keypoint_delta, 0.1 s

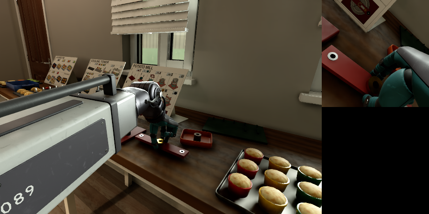R 11 304 530, -1 100 1, 57 -1 82, 32, tips 15 23 122, 23 70 123, 7 70 123, -8 29 71, -16 29 62. Base. Camera 331, 1 30 95, 100 -4 0

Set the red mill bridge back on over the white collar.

R500490500509500512492500488t503529489i498483496m499483494r500500499l501500501 B500500500
